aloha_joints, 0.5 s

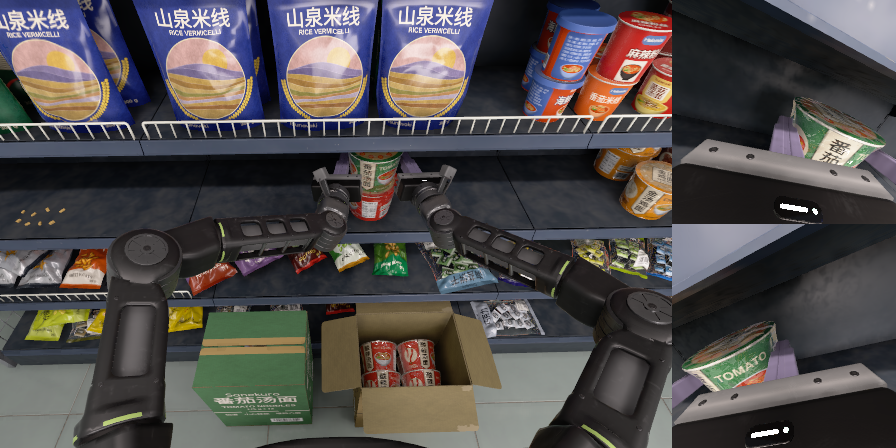R joints 53 74 64 96 -18 -33 118, 790 -194 181, 98 18 -7, 17 -98 -12, 0. L joints 16 76 47 86 -2 -55 122, 790 -43 180, 98 -18 -7, -17 -98 13, 0. Torso joints 577. Camera 53 -3 755, 67 -2 -74, -2 -100 0
[0.274, 1.334, 0.829, 1.510, -0.033, -0.959, 2.130, 0.00, 0.928, 1.296, 1.111, 1.681, -0.315, -0.574, 2.059, 0.00, 0.577]

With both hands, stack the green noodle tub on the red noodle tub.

[0.354, 1.276, 0.835, 1.676, -0.053, -1.024, 2.144, 0.00, 1.041, 1.265, 1.135, 1.802, -0.342, -0.580, 2.066, 0.00, 0.577]
